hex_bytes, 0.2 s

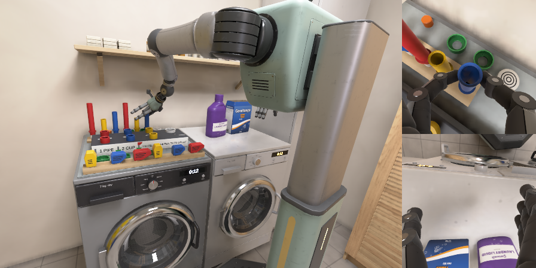R 400 198 1080, 0 100 0, -80 0 -59, 126, tips 0 -75 145, 23 74 147, 0 74 147, -23 74 147. L -317 258 1155, -59 71 39, 55 1 83, 21, tips 0 21 144, 23 -99 132, 0 -18 146, -23 -99 132. Base. Camera 409, 2 30 95, 100 -6 0

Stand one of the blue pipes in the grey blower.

8008008008008008000008008008008008008008008008008008008008187FF7F2800800800F5C8007D27E180082D8258008367CF80082C825800800800
